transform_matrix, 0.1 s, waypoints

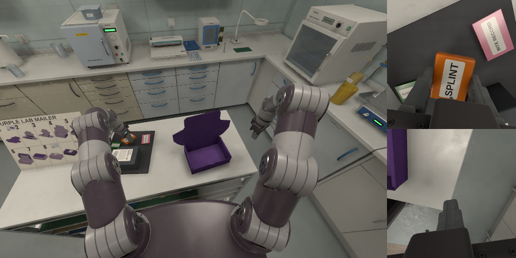R 466 -368 182, 1 0 -100, 56 -83 1, 0. L 581 367 74, 12 -7 -99, -57 -82 -1, 55. Base. Camera 21 -5 818, 63 -4 -77, -7 -100 0
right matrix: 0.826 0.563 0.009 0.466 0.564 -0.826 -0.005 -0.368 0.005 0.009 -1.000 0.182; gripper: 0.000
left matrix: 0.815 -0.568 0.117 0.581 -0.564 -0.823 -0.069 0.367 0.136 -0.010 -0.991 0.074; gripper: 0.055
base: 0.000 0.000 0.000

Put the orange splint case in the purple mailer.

right matrix: 0.826 0.563 0.009 0.465 0.563 -0.826 -0.004 -0.368 0.005 0.009 -1.000 0.182
left matrix: 0.810 -0.574 0.121 0.551 -0.569 -0.819 -0.076 0.324 0.143 -0.007 -0.990 0.126; gripper: 0.045
